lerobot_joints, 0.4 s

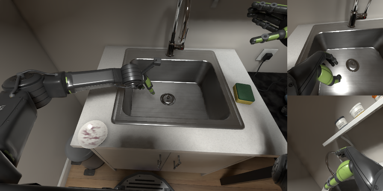R joints 24 35 22 110 -87 63 -141, 490 -280 504, 24 96 -12, 93 -19 32, 96, tips 15 -12 123, 21 106 124, 4 106 125, -13 107 122, -28 104 102. L joints 70 25 -89 96 -138 64 -70, 525 -13 164, -4 -49 -87, -93 -31 22, 36, tips 15 -23 125, 24 -73 125, 6 -75 125, -10 -40 66, -21 -40 59. Torso joints 467. Camera 97 2 687, 59 3 -80, 5 -100 0
{"right_j1.pos": 24.1, "right_j2.pos": 34.8, "right_j3.pos": 22.4, "right_j4.pos": 109.9, "right_j5.pos": -87.4, "right_j6.pos": 62.7, "right_j7.pos": -141.1, "right_grip.pos": 100, "right_thumb_x.pos": 14.9, "right_thumb_y.pos": -12.0, "right_thumb_z.pos": 123.1, "right_index_x.pos": 21.1, "right_index_y.pos": 105.6, "right_index_z.pos": 124.2, "right_middle_x.pos": 3.9, "right_middle_y.pos": 106.3, "right_middle_z.pos": 125.3, "right_ring_x.pos": -12.5, "right_ring_y.pos": 106.7, "right_ring_z.pos": 121.6, "right_little_x.pos": -28.1, "right_little_y.pos": 104.4, "right_little_z.pos": 102.2, "left_j1.pos": 70.0, "left_j2.pos": 24.7, "left_j3.pos": -88.8, "left_j4.pos": 95.7, "left_j5.pos": -137.7, "left_j6.pos": 64.3, "left_j7.pos": -70.4, "left_grip.pos": 38, "left_thumb_x.pos": 14.9, "left_thumb_y.pos": -22.7, "left_thumb_z.pos": 124.5, "left_index_x.pos": 23.8, "left_index_y.pos": -72.8, "left_index_z.pos": 125.3, "left_middle_x.pos": 6.4, "left_middle_y.pos": -74.5, "left_middle_z.pos": 125.3, "left_ring_x.pos": -10.0, "left_ring_y.pos": -40.4, "left_ring_z.pos": 65.8, "left_little_x.pos": -21.3, "left_little_y.pos": -39.6, "left_little_z.pos": 59.4, "t1.pos": 467.4}

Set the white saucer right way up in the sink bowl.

{"right_j1.pos": 24.1, "right_j2.pos": 34.8, "right_j3.pos": 22.4, "right_j4.pos": 109.8, "right_j5.pos": -87.4, "right_j6.pos": 62.7, "right_j7.pos": -141.1, "right_grip.pos": 100, "right_thumb_x.pos": 14.9, "right_thumb_y.pos": -12.0, "right_thumb_z.pos": 123.1, "right_index_x.pos": 21.1, "right_index_y.pos": 105.6, "right_index_z.pos": 124.3, "right_middle_x.pos": 3.9, "right_middle_y.pos": 106.3, "right_middle_z.pos": 125.3, "right_ring_x.pos": -12.6, "right_ring_y.pos": 106.7, "right_ring_z.pos": 121.6, "right_little_x.pos": -28.1, "right_little_y.pos": 104.3, "right_little_z.pos": 102.2, "left_j1.pos": 74.4, "left_j2.pos": 37.3, "left_j3.pos": -83.0, "left_j4.pos": 109.8, "left_j5.pos": -123.7, "left_j6.pos": 76.4, "left_j7.pos": -64.3, "left_grip.pos": 19, "left_thumb_x.pos": 15.2, "left_thumb_y.pos": -34.0, "left_thumb_z.pos": 122.1, "left_index_x.pos": 22.7, "left_index_y.pos": -63.9, "left_index_z.pos": 124.1, "left_middle_x.pos": 6.4, "left_middle_y.pos": -65.0, "left_middle_z.pos": 124.0, "left_ring_x.pos": -10.1, "left_ring_y.pos": -40.3, "left_ring_z.pos": 65.8, "left_little_x.pos": -21.4, "left_little_y.pos": -39.6, "left_little_z.pos": 59.0, "t1.pos": 467.4}
